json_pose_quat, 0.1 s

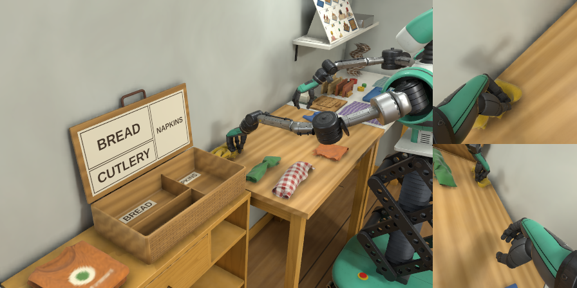R 556 -72 936, 2 1 -100, 81 58 2, 30, tips 15 24 125, 21 69 126, 4 70 126, -13 70 121, -28 71 109. L 681 311 823, 0 0 -100, -98 17 0, 0, tips 13 -37 126, 18 -50 125, 4 -51 126, -12 -47 122, -28 -49 109. Base. Camera -218 1688 1712, 53 -71 -46, -80 -59 0
{"right": {"position": [0.556, -0.072, 0.936], "rotation": [0.005, 0.456, 0.890, 0.009], "gripper": 0.030, "thumb": [0.015, 0.024, 0.125], "index": [0.021, 0.069, 0.126], "middle": [0.004, 0.070, 0.126], "ring": [-0.013, 0.070, 0.121], "little": [-0.028, 0.071, 0.109]}, "left": {"position": [0.681, 0.311, 0.823], "rotation": [0.000, 0.643, -0.766, 0.002], "gripper": 0.000, "thumb": [0.013, -0.037, 0.126], "index": [0.018, -0.050, 0.125], "middle": [0.004, -0.051, 0.126], "ring": [-0.012, -0.047, 0.122], "little": [-0.028, -0.049, 0.109]}, "base": [0.000, 0.000, 0.000]}

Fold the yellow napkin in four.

{"right": {"gripper": 0.031, "ring": [-0.013, 0.070, 0.122], "little": [-0.028, 0.072, 0.109]}, "left": {"thumb": [0.018, -0.065, 0.114], "index": [0.019, -0.036, 0.120], "middle": [0.005, -0.044, 0.123], "little": [-0.028, -0.048, 0.109]}}
